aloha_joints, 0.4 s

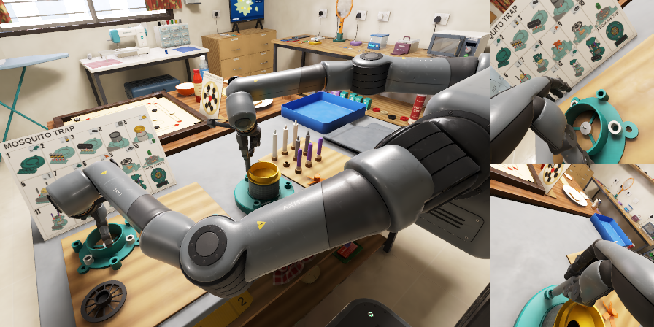R joints 95 -2 -80 40 -119 97 -70, 588 137 137, 0 0 -100, 63 -78 0, 9, tips 17 32 123, 24 57 125, 6 58 124, -13 42 57. L joints 26 65 -15 64 74 -55 -13, 617 599 78, -1 0 -100, -100 2 1, 96, tips 17 23 117, 30 -116 118, 6 -117 119, -19 -117 115. Torso joints 603. Base. Camera -22 574 598, 68 -48 -55, -60 -80 -4
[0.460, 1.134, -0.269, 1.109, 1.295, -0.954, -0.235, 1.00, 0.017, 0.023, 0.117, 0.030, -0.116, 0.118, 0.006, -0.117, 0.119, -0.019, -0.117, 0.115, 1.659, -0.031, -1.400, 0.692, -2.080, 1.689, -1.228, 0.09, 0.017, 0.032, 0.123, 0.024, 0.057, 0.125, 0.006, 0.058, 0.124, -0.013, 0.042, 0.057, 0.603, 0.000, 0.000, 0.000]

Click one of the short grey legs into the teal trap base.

[0.462, 1.134, -0.268, 1.105, 1.297, -0.955, -0.239, 1.00, 0.017, 0.023, 0.116, 0.030, -0.116, 0.118, 0.006, -0.117, 0.118, -0.019, -0.116, 0.115, 1.654, -0.038, -1.404, 0.686, -2.086, 1.678, -1.221, 0.00, 0.019, 0.049, 0.118, 0.023, 0.046, 0.121, 0.006, 0.050, 0.121, -0.013, 0.041, 0.057, 0.603, 0.000, 0.000, 0.000]
